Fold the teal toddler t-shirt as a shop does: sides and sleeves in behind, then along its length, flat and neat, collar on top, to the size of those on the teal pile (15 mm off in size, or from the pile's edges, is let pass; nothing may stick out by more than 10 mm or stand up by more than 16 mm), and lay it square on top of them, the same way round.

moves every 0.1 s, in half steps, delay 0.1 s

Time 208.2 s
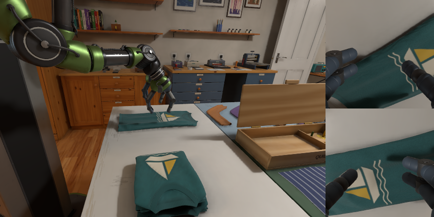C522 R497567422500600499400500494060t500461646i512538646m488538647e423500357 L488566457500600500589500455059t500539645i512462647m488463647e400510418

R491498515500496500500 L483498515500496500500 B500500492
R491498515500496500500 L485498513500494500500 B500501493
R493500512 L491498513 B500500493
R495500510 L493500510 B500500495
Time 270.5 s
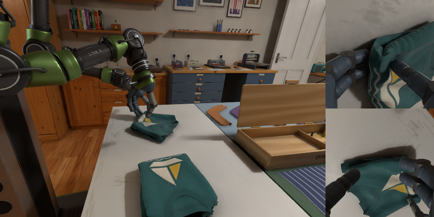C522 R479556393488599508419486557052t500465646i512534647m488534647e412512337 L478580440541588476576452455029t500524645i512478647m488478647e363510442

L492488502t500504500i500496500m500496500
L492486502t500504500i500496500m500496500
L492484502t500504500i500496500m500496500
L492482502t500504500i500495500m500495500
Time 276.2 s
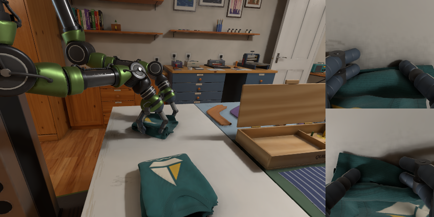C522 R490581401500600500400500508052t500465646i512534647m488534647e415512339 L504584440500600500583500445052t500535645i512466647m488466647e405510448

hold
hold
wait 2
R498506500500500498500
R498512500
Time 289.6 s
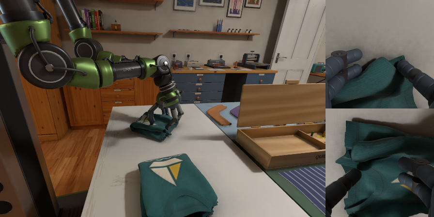C522 R498576406477597506406476524049t500466646i512533647m488533647e429511351 L512583434503600497569496428047t500533645i512469646m488468646e415507447

R483466491495504486500t500497500i500503500m500503500 L496458500502484502500t500503500i500497500m500497500
R479468487495504486500 L494454500502482502500
R475470483495504484500t500497500i500503500m500503500 L492452500502480502500t500503500i500497500m500496500
R473474482495504484500 L488454503502480502500
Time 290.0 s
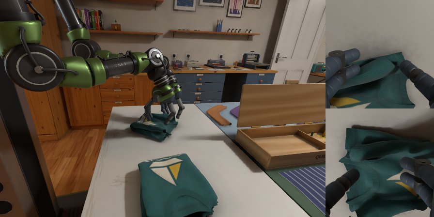C522 R495570405485599504405485527055t500464646i512535647m488535647e424512348 L512576434502600499576498435053t500536646i512466646m488466646e412508447

R473478480495504484500t500498500i500502500m500502500 L482456505500480502500t500502500i500497500m500497500
R473484480495504486500 L476460507500480502500
R475488481495504488500 L473466510502482502500t500501500
R477490483495502490500 L471476510502484502500
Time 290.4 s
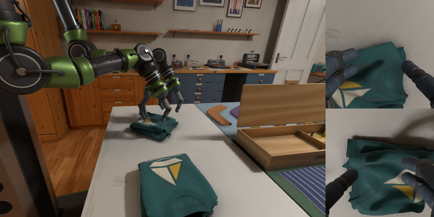C522 R491566401494600501405494530058t500462646i512537647m488537647e418512343 L509568435501600499583499445058t500538646i512463646m488463646e408509447

R481494485495502490500 L475482510502488502500
R487494491 L480488507500492502500
hold
hold
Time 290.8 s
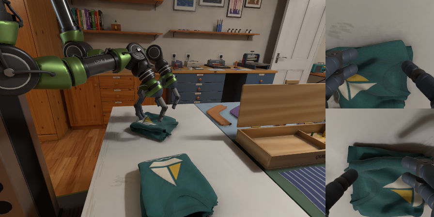C522 R488565399499600499405500531059t500461646i512537647m488537647e415512339 L505565437500600500587500451058t500538646i512463646m488463646e403510447

hold
R486496509500500498500t500501500i500499500m500499500 L484498503500500498500t500499500m500501500
R473494518500500494500t500505499i500496499m500497500 L468494506498500494500t500495499i500503500m500503500
R463490526498500492500t500503500i500497500 L452490507496498492500t500497500
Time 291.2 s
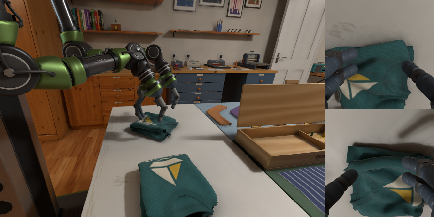C522 R487565399500600499405500531058t500462646i512537647m488537647e415512339 L504565437500600500587500451058t500538646i512463646m488463646e403510447

R460490528497500490500t500506499i500495499m500495499 L448488507495498490500t500494499i500505500m500504500
R460490528495502488500t500503500i500497500m500497500 L446490509495498488500t500497500i500503500
R460494528495502488500t500506499i500496499m500496499 L448494509493498488500t500495500i500503500m500504500
R463496526495502486500t500513497i500490498m500490498 L452496509493498486500t500487497i500510498m500510498
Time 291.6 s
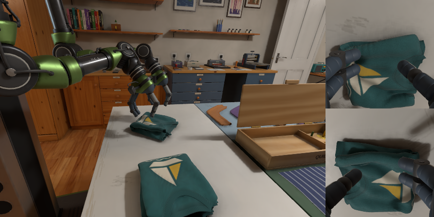C522 R481563404507600497405507531048t500467645i512532646m488533646e415512338 L495563438506600497587493452048t500532645i512467646m488467646e392512447

R465500524495502486500t500504500i500496500m500496500 L454498507493498486500t500496500i500505500m500505500
R467502522495500486500t500502501i500497501m500497501 L458502506493498486500t500498501i500504501m500504501
R469504520495500484500t500501502i500498502m500498502 L462504506493496486500t500499502i500503501m500503501
R475508517495502484500t500503501i500496501m500497501 L468508506491496484500t500497501i500504501m500504501
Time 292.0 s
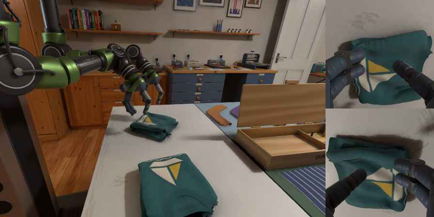C522 R475563408515599494406516531036t500474645i512527646m488527646e416512338 L488563440514599493587484453036t500526645i512473646m488473647e379512447

R479512515495502482500t500504500i500495500m500495500 L472510504491496483500t500495500i500505500m500505500
R483516511493502484500t500505500i500494500m500495500 L476516503491498483500t500495500i500505500m500505500
R484518509493502482500t500505500i500494500m500495500 L480518503491498484500t500495500i500505500m500506500
R488520507493502482500t500505500i500495500m500495500 L484522503493498484500t500495500i500505500m500506500
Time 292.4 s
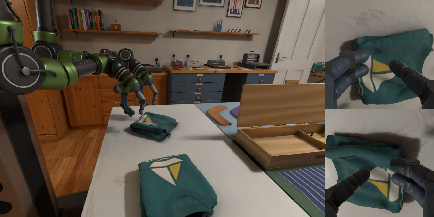C522 R472566411525596490409527532026t500479645i512521647m488522647e416512339 L483566440524596488586473456025t500521646i512478647m488478647e370511446

R490522505495502482500t500505500i500494500m500495500 L488524501493496484500t500495500i500505500m500506500
R492524502495500484500t500505500i500494500m500495500 L490526501493496482500t500495500i500505500m500506500
R494526502495500484500t500505500i500495500m500495500 L494524500491496483500t500495500i500505500m500506500
R494526500495500484500t500505500i500494500m500495500 L494526500491498484500t500495500i500505500m500506500
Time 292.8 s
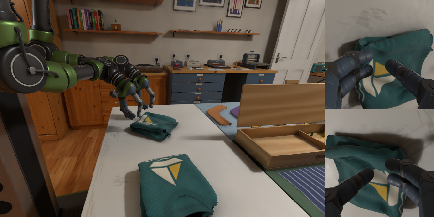C522 R470570412535593487413538531014t500485645i512515647m488517647e417512341 L482570441534593484583463459013t500515646i512484647m488485647e364510444

R496526500495502484500t500505500i500494500m500495500 L496526500493498486500t500495500i500505500m500506500
R496526500495502486500t500505500i500494500m500495500 L496526500493498486500t500495500i500505500m500506500
R498524500495502486500t500505500i500494500m500495500 L496524500493496486500t500495500i500505500m500506500
R498522500495500488500t500505500i500495500m500495500 L498522500493496488500t500495500i500506500
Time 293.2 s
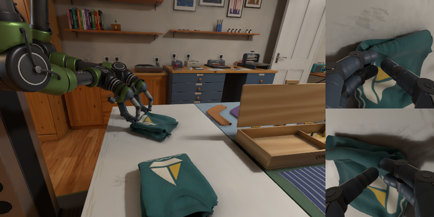C522 R470574412543589484417546531002t500491645i512508647m488511647e418512343 L481574441542589481580454463001t500509646i512490647m488492647e362510443

R498520498495500488500t500505500i500494500m500494500 L498520498495498488500t500495500i500506500m500506500
R498518498497500490500t500505500i500494500m500494500 L498520498495498490500t500495500i500506500m500506500
R498516498498500492500t500505500i500495499m500494500 L498516500496498492500t500495500i500506500
R498510500t500503499i500496498m500497499 L498510500498498494500t500493497i500505498m500507497
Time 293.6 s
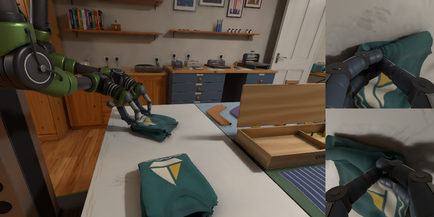C522 R470578412549585482420553530000t500495646i512504648m488505647e418512346 L481578441548585479578447465000t500505646i512495647m488496648e362509443

Rt500513493i500488494m500489495 Lt500485492i500512494m500514493
Rt500522487i500481490m500482491 Lt500476486i500519490m500520489
Rt500526483i500477487m500479488 Lt500473483i500521488m500523487
hold
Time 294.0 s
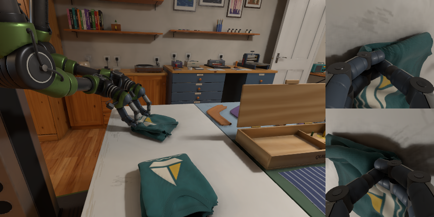C522 R470579412551584481421554529000t500498645i512501647m488502646e418512347 L481579441550584478577446466000t500501645i512498646m488499647e362509442

Lt500476484
Rt500522486 Lt500478485m500520488
hold
Rm500482490 L500498498
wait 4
R498502498 L498502498
R498508498 L498508498
R498512498 L498512498
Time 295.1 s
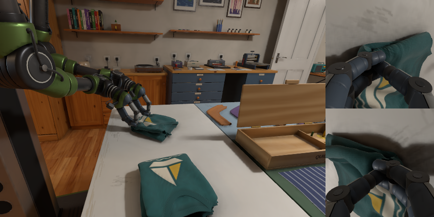C522 R470579412550584481421554529000t500500644i512499646m488501646e418512347 L482579441550584478577446466000t500499644i512499646m488501646e362509442

R500514498 L500512500
R500512500i500481489 L500510500
R500512498 L498510500
R498512498 L498510498
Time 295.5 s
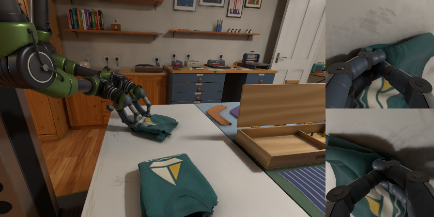C522 R470581412550584481421554529000t500500644i512499646m488501646e418512348 L482581441550584478577446466000t500499644i512499646m488501646e363510443

R498512498 L498510498
R500510498 L500510498
R500512498 L500512498
R500512498 L500512498
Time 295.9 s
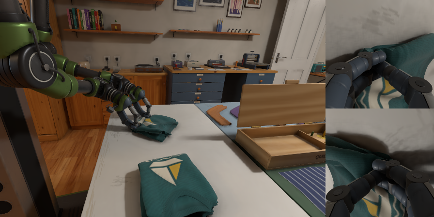C522 R470583412551584481421554529000t500500644i512499646m488500645e418512349 L481582441550584478577445466000t500499644i512499646m488501646e363510443

R500512498 L500512498
R502514498 L500514500
L500516500
R502514496
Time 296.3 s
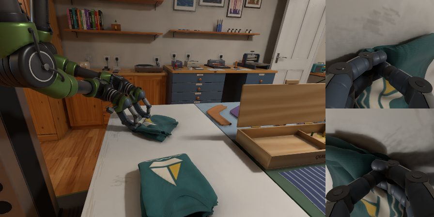C522 R470583412551584481421554529000t500500644i512498646m488498644e418512349 L481583441551584478576445466000t500499644i512500645m488502646e364510443

L500516498
R502516496 L500516498
L500518498
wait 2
Lm500517490
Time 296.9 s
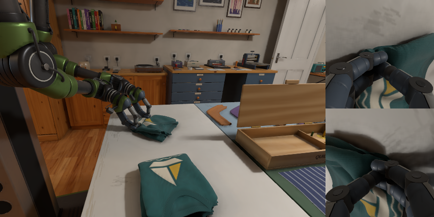C522 R469583412551584481422555530000t500500644i512498645m488497644e418512349 L481583441551583478576445466000t500499644i512501645m488503645e364510443

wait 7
R504508496 L500510498
R504498496 L500500498
R506488496498502502500 L500490498500500504500
R504476496 L500478498
R504466496 L500468498
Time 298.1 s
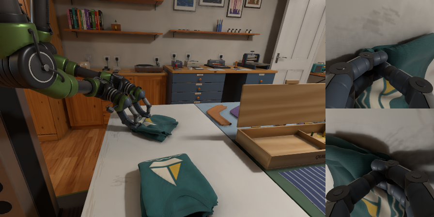C522 R470582412550584481421554530000t500500643i512498645m488498645e418512349 L481582441550584478577446466000t500499643i512501645m488502645e363510443

R502460496 L500460498
R500460496 L498460498
R500462498 L498462498
R500468498 L500468500
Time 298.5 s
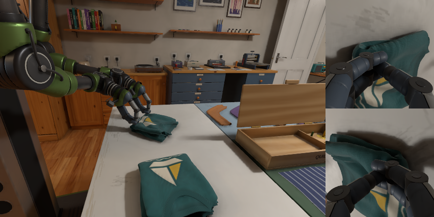C522 R471576411550584480421554530000t500501643i512498645m488498645e418512346 L481576441549584478577446466000t500499643i512501645m488502645e361509442

R502474498 L500474500500500502500
R500484498 L500484500t500506502i500495502m500494501
Rt500494502i500506501m500506502
hold
